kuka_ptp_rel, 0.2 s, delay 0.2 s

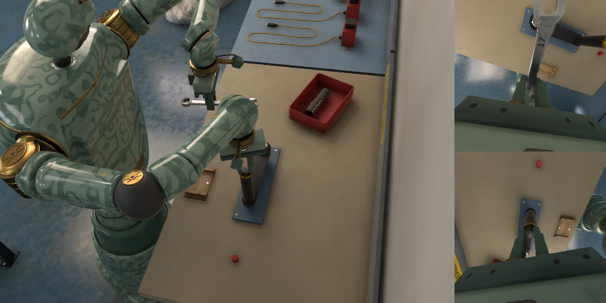R joints 109 14 -102 88 -107 98 -70, 486 -28 1035, 0 0 -100, -93 -36 0, 16. L joints 123 39 -102 127 139 -98 120, 357 133 1089, 0 0 -100, 10 -99 0, 17. Torso joints 339. Base. Camera 706 -656 1955, -24 57 -78, 96 25 -11

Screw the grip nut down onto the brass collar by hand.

R: PTP_REL {A1 -1.18, A2 0.16, A3 1.51, A4 -0.24, A5 -1.88, A6 1.58, A7 22.71}
R: GRIP(0.0)
L: PTP_REL {A1 -0.04, A2 -0.01, A3 -0.01, A4 -0.07, A5 -0.01, A6 -0.01, A7 -0.05}
L: GRIP(0.0)
